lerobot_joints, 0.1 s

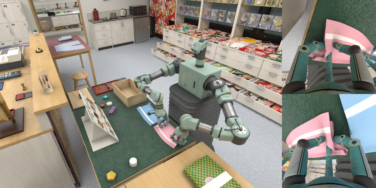R joints 76 17 -90 113 -132 89 40, 392 53 18, 0 30 -96, -87 -48 -15, 25, tips 0 -20 147, 19 11 145, -16 10 147. L joints 63 61 -73 123 -123 91 2, 391 230 17, 1 -29 -96, 87 -47 15, 25, tips 0 20 147, 18 -10 145, -18 -10 147. Torso joints 305. Base. Camera 998 865 972, -39 -74 -55, -87 49 -4
{"right_j1.pos": 76.3, "right_j2.pos": 17.3, "right_j3.pos": -89.8, "right_j4.pos": 113.3, "right_j5.pos": -131.7, "right_j6.pos": 88.7, "right_j7.pos": 39.9, "right_grip.pos": 17, "right_thumb_x.pos": 0.0, "right_thumb_y.pos": -20.4, "right_thumb_z.pos": 146.6, "right_index_x.pos": 18.5, "right_index_y.pos": 10.7, "right_index_z.pos": 144.9, "right_middle_x.pos": -16.4, "right_middle_y.pos": 9.5, "right_middle_z.pos": 146.6, "left_j1.pos": 63.2, "left_j2.pos": 61.5, "left_j3.pos": -73.0, "left_j4.pos": 123.4, "left_j5.pos": -123.0, "left_j6.pos": 91.1, "left_j7.pos": 2.3, "left_grip.pos": 17, "left_thumb_x.pos": 0.0, "left_thumb_y.pos": 20.2, "left_thumb_z.pos": 146.6, "left_index_x.pos": 17.6, "left_index_y.pos": -10.2, "left_index_z.pos": 144.7, "left_middle_x.pos": -17.8, "left_middle_y.pos": -10.3, "left_middle_z.pos": 147.0, "t1.pos": 304.6, "forward.pos": 0.0, "left.pos": 0.0, "turn_left.pos": 0.0}

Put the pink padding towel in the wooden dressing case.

{"right_j1.pos": 75.1, "right_j2.pos": 18.2, "right_j3.pos": -89.2, "right_j4.pos": 113.8, "right_j5.pos": -131.9, "right_j6.pos": 87.2, "right_j7.pos": 40.0, "right_grip.pos": 13, "right_thumb_x.pos": 0.0, "right_thumb_y.pos": -15.4, "right_thumb_z.pos": 146.6, "right_index_x.pos": 17.5, "right_index_y.pos": 9.7, "right_index_z.pos": 146.9, "right_middle_x.pos": -12.9, "right_middle_y.pos": 7.3, "right_middle_z.pos": 147.0, "left_j1.pos": 61.8, "left_j2.pos": 61.9, "left_j3.pos": -72.1, "left_j4.pos": 123.0, "left_j5.pos": -121.4, "left_j6.pos": 88.9, "left_j7.pos": 1.9, "left_grip.pos": 13, "left_thumb_x.pos": 0.0, "left_thumb_y.pos": 15.2, "left_thumb_z.pos": 146.6, "left_index_x.pos": 16.6, "left_index_y.pos": -9.2, "left_index_z.pos": 146.7, "left_middle_x.pos": -12.8, "left_middle_y.pos": -7.3, "left_middle_z.pos": 147.0, "t1.pos": 304.4, "forward.pos": 0.0, "left.pos": 0.1, "turn_left.pos": 0.0}
